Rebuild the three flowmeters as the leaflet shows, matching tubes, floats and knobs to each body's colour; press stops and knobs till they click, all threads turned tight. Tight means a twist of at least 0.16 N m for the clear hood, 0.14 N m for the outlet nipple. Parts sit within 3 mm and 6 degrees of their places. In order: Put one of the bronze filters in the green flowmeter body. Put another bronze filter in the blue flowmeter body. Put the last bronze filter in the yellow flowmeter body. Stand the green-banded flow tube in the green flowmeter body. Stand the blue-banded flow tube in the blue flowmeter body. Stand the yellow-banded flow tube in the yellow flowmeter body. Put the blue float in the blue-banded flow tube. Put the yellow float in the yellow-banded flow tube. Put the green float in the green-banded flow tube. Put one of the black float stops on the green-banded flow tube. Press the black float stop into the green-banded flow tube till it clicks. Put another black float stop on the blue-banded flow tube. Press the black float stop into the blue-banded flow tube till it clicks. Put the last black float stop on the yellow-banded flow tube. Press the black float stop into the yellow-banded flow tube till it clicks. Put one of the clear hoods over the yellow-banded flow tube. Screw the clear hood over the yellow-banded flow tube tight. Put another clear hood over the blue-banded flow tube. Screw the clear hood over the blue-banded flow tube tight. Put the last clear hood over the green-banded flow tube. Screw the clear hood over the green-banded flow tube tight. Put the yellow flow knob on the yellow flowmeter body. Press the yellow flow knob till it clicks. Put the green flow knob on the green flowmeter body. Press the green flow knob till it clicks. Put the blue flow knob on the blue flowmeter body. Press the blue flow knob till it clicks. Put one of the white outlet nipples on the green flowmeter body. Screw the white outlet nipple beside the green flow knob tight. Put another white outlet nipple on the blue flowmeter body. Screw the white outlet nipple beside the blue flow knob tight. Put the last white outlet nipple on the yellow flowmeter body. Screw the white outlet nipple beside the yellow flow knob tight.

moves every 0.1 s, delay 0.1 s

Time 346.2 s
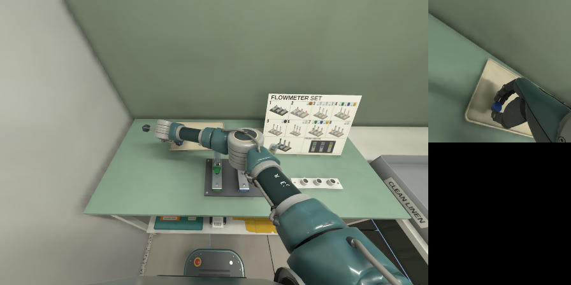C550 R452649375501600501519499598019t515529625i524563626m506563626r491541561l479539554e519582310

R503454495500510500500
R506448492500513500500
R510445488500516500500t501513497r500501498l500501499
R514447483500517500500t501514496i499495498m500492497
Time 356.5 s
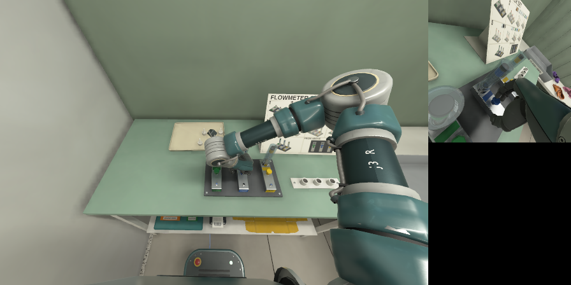C550 R523636325500600500595500532037t515522625i524573626m507575627r490540566l479539560e566545311

R497467499m500498499
R495457499
R492452501
R481457507
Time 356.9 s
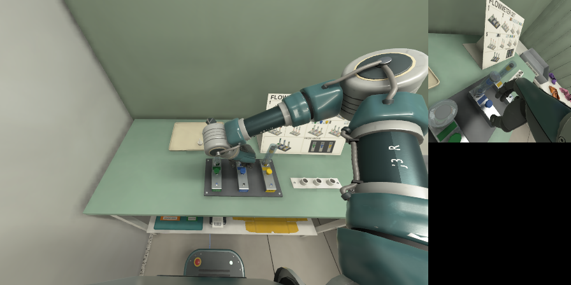C550 R521621325500600500595500533037t515521625i524573626m507573626r490540566l479539560e568536308

R470467515
R465481529500497499500
R467491541500494499500
R472497547500489500500
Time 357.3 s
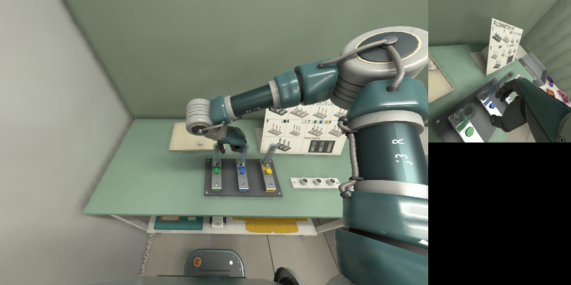C550 R510609334501600500594500535037t515521625i524573626m507573626r490540566l479539560e561529309

R474497549500485501500
R476498548501483500500e480503505
R477498547501482500500e480502504
R478499545501481500500e483506504
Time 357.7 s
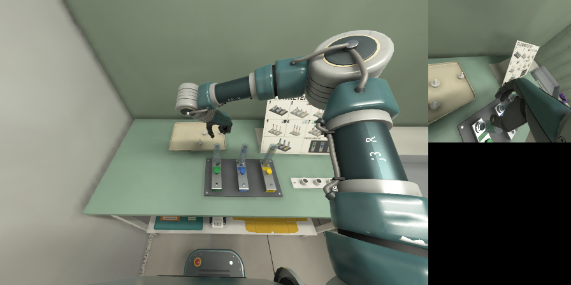C550 R500608354501600499585500553037t515521625i524573626m507573626r490540566l479539560e551531311

R480500544501481500500
R481503542501481500500
R482507541501481500500
R482513540501480501500
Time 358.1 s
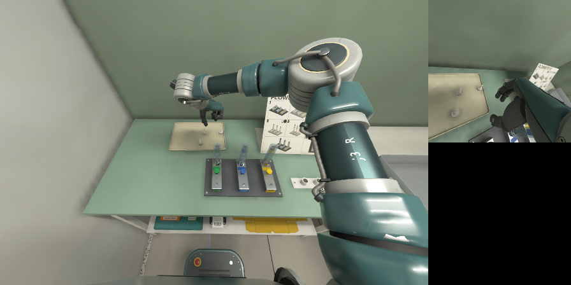C550 R492608372501600499568500573037t515521625i524573626m507573626r490540566l479539560e544534313

R483518539501480501500
R484526536502481500500
R485533532502481500500
R488540525501482500500
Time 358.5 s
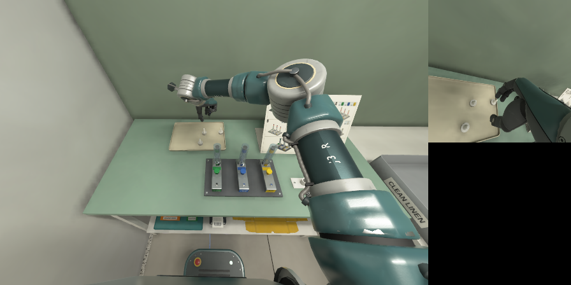C550 R486617388501600500546500589037t515521625i524573626m507573626r490540566l479539560e538542315

R492544519501483500500
R495543512501486500500
R497539506501489501500
R499532502501492501500
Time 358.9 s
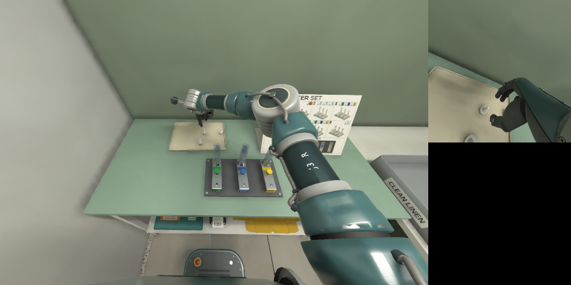C550 R483633395501600499526500597037t515521625i524573626m507573626r490540566l479539560e533555316

R499525500501495500500e500525498
R500517499501497500500
R500511499
hold
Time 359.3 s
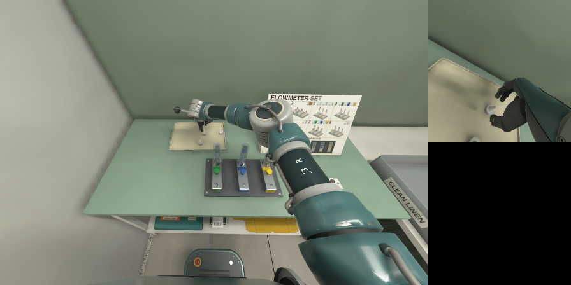C550 R483643396500600500519500598037t515521625i524573626m507573626r490540566l479539560e534564316

R499501498
hold
hold
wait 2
R500503500
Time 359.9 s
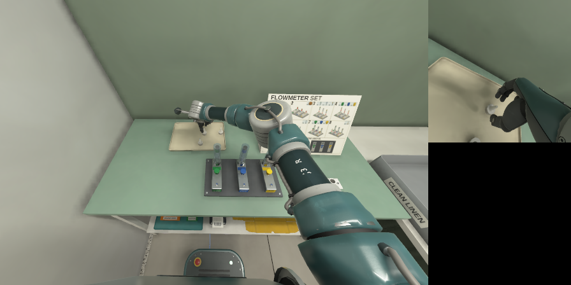C550 R483644396500600500519500598037t515521625i524573626m507573626r490540566l479539560e534565316

R500508500e497512498
R500514500e496520497
R501518500e496524496
R501518500e494521496
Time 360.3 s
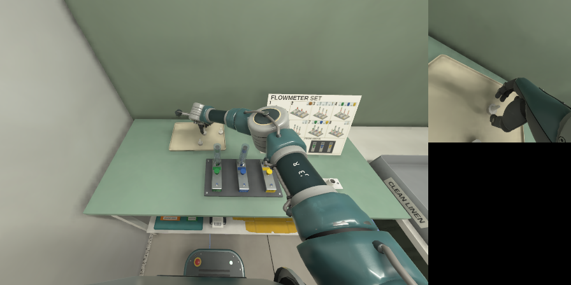C550 R483648396500600500519500598037t515521625i524573626m507573626r490540566l479539560e533569315

R500515499t500504500i500496500m500496500e494517496
R499509499t500506500i500494500m500494500e495513497
R499506498i500494500m500494500e497511497
R500502499t500505500i500494500m500494500
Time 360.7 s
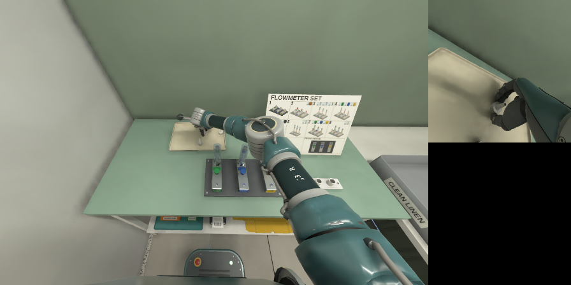C550 R483654396500600500519500598028t515525625i524569626m507568626r490540566l479539560e532575314

Rt500505500i500494500m500494500
Rt500502500i500494500m500494500
Rt500500499i500494499m500499499
Rt500504499i499498499m500497498
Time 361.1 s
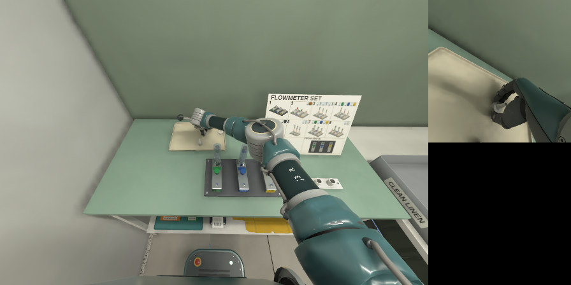C550 R483654397500600500519500598021t515527625i524562626m507564627r490540566l479539560e532577313

Rt501511498i499497499m499495498r500500499l500500499
Rt501517496i499496499m499493498r500500497l500500497
Rt501515497
Rt501513496i499495498r500500497l501500497
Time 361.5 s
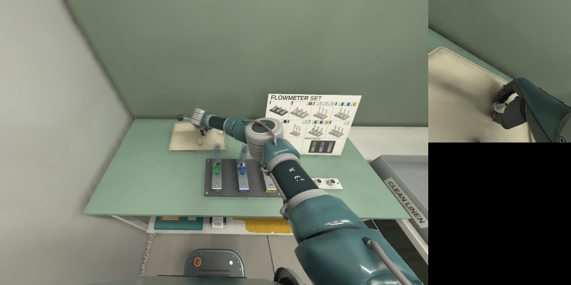C550 R483654397500600500519500598019t515529625i524562626m506564626r490540564l479540558e532577313

R499494499t500512497i499494498m500492497r500500497l501500498
R499487498r500500497l500500498
R500476498500502500500r500500497l500500498
R500467496500503500500
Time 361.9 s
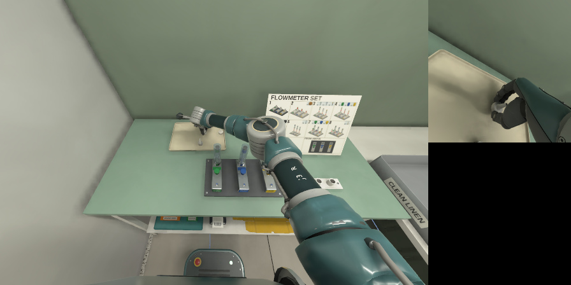C550 R483651396500600500519500598019t515529625i524561625m506564626r490540561l479540555e533575314

R501457494500505500500r500501497l500501498
R501451489500506500500
R501449482500507500500t501514496l500501498
R501452473500508500500t501516495i499494498m500491496r499501499l500501498
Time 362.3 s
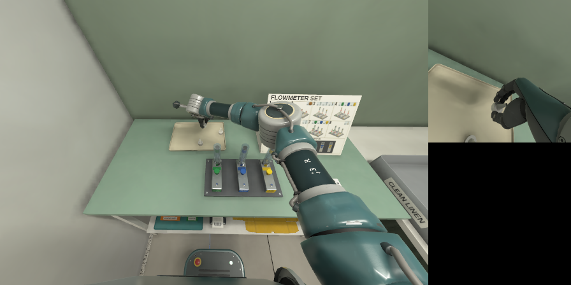C550 R484633394500600501526499596019t515529625i524561625m506564626r491541558l479541553e538565316

R502460463499508499500t501517495i499493498m500490496r499501499
R504468455499509499500l500501499
R505476450499510500500r500501499
R507481448499510500500
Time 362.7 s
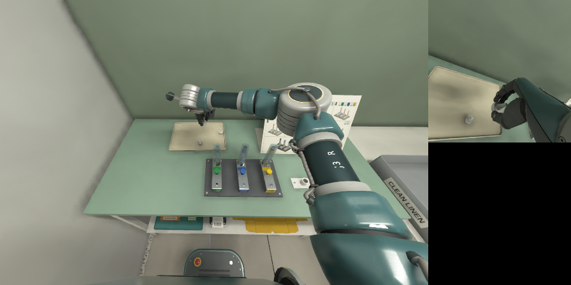C550 R485618378500600501538499593018t515529624i524561625m507564626r490541557l478542551e547553316

R509484446499510499500
R510485446499510499500
R510487446499510500500
R511488446499510500500
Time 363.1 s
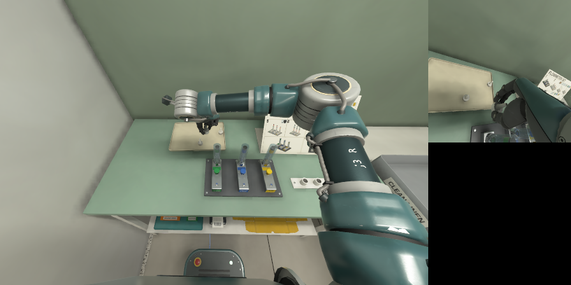C550 R489611357500600501551499586018t515529624i524561625m507564626r490542556l478542551e554547314

R512490445499510499500e507483496
R512492446499510499500e500468494
R512499446499510499500e494461493
R512508446499510499500e488464493
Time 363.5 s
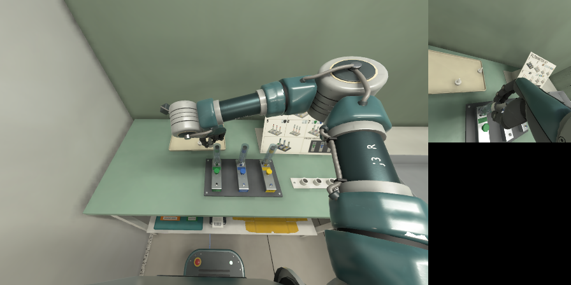C550 R494607336500600502562499578018t515529624i524561625m507564626r490542556l478542551e558540312

R511521451499510500500e489487499
R509532459499509500500e488510505
R507541470499508500500e487525509
R504545480499507499500t501515496i499494498m499491497r500501499
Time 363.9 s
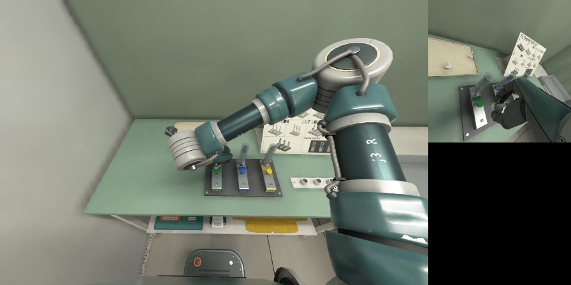C550 R498616318500600501572499570018t515529624i524561625m507564626r490542556l478542551e553533312

R501542488499506500500t500512497i499496499m499492498
R500537493499504500500m499492497e495532506
R500529496500503500500t501513497i499495499e499529504
R500523498t500512497
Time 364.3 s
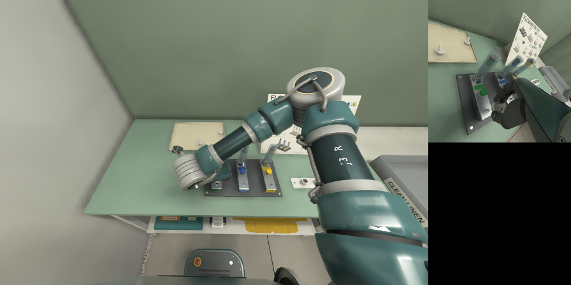C550 R499633313500600500577500564019t515529625i524561626m506564626r490543556l478542551e549546315

R499516499500501500500
R498510499
hold
hold
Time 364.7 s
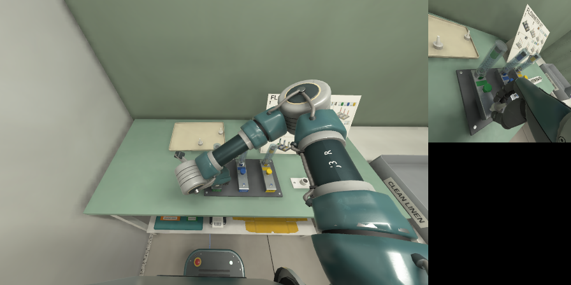C550 R499639313500600500578500563019t515528625i524561626m506564626r490543556l478542551e548552316

hold
hold
R499500499
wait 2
R499501499
R500502500500500499500
R500503501
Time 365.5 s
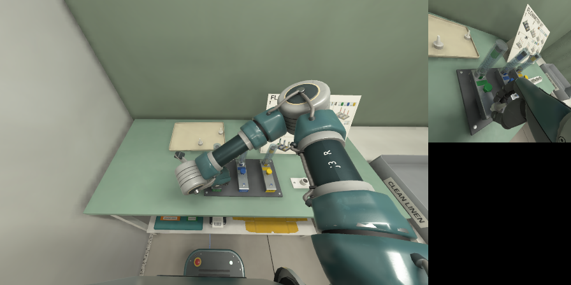C550 R499640313500600500578500563019t515528625i524560626m506564626r490543556l478542551e548553316

R499503501500500499500
R499504500
R499504500
R500505500
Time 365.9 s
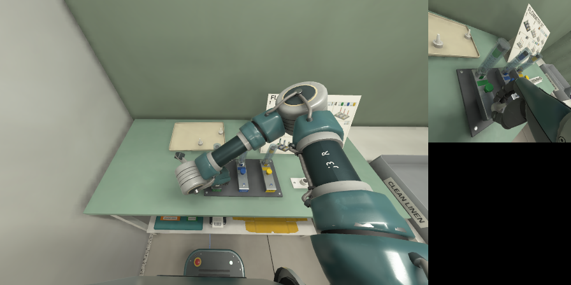C550 R499641314501600500578499563019t515528625i524560626m506564626r490543556l478542551e547553316

R499505499
R499505499
R499504499
R499503499
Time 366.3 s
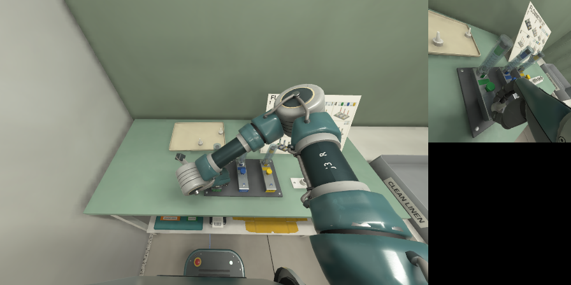C550 R499643314501600500578499563019t515528625i524560626m506563626r490543556l478542551e547555316

hold
Rt501515496i498495498
Rt501516495i498494498m500492497
Rt501518495m500491497
R500501498500503500500i499493498
R499501497500507501500
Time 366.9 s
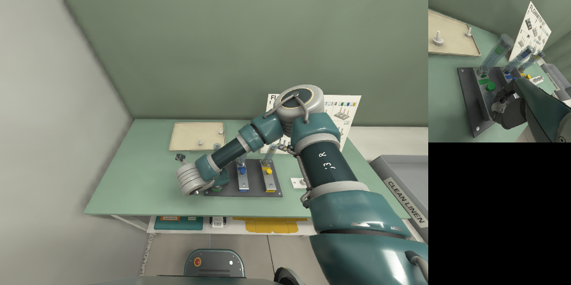C550 R499644314501600500578499563018t515529625i523560625m506563626r490543556l478542551e547555316

R499501497500520501500
R499501497500538501500
R499501497500551500500
R499501497500556500500
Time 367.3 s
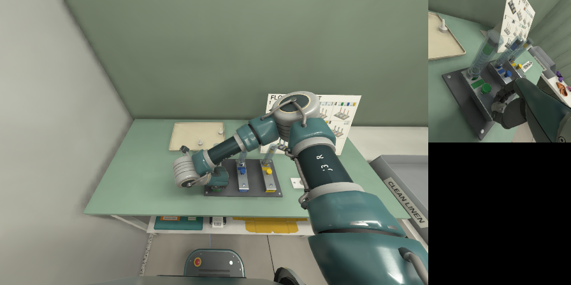C550 R499644314500600501595500530018t515529625i524561626m506564626r490543556l478542551e546559316

R498501497500556500500e505516498
R498501497500556501500e506504499
R497501497500557501500
R497501497500557501500
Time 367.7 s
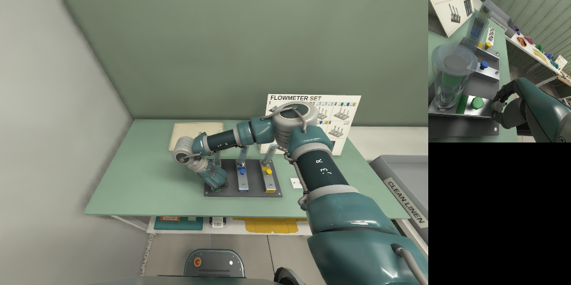C550 R500644313501600501588500453018t515530625i524561626m506564626r490543556l478542551e547565315

R497501497499557501500
R497501497500556501500t499516495i498491497m500489496
R496501498500556501500
R496501498500557501500
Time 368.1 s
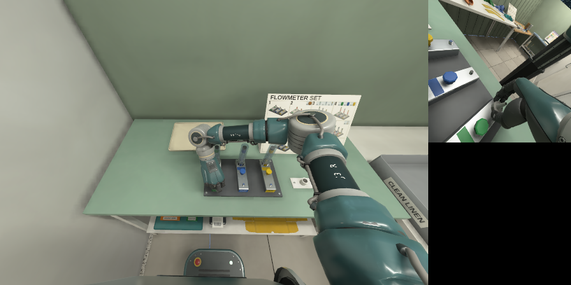C550 R500644313501600500529500404018t516529625i524561626m507564626r490543556l478542551e558569313

R496501498500557501500
R496500499501557501500
R496500499501557501500
R496500500501557501500
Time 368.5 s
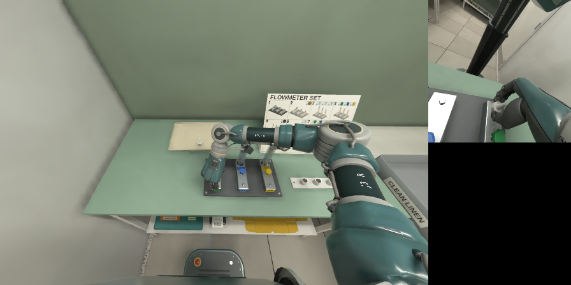C550 R499644313501600500451501413018t516529625i524561626m507563626r490543556l478542551e575571306

R496500500501555501500t499509498i499496499m499496499
R496500500501551501500t500501500i500501500m500501500
R497500501501544501500t500499500
R497500501500527501500i500503500m501502500
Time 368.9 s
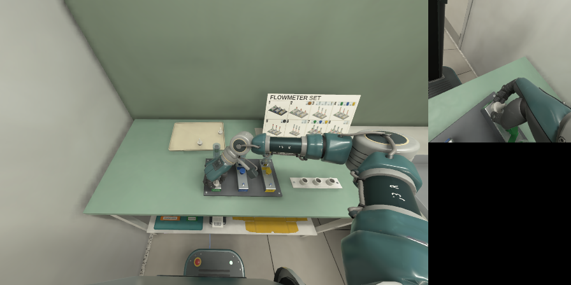C550 R499644313501600500405501468021t516526625i524561626m507564626r490543556l478542551e590570297

Rt500499500i500502500m500503500
R498500499500502501500t500499500i500503500m500503500
R499500498t500495499i500509500m500507500r500499504l500499503
Rt499495499i500508500m499506500
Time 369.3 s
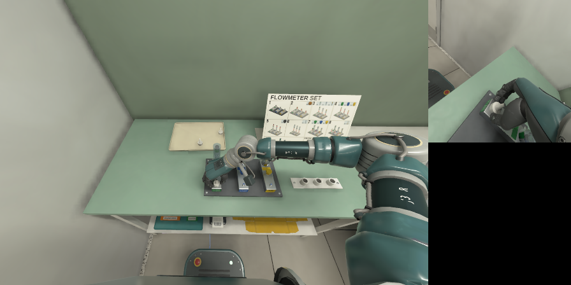C550 R499644313500600500401500484027t516523625i524565626m507567626r490543556l478542551e594569294

Ri500505500m499504499r500498507l501498506
Rt499501500r500499504l500499503
R500500499r500500504l500500503
Rr500500502l500500502
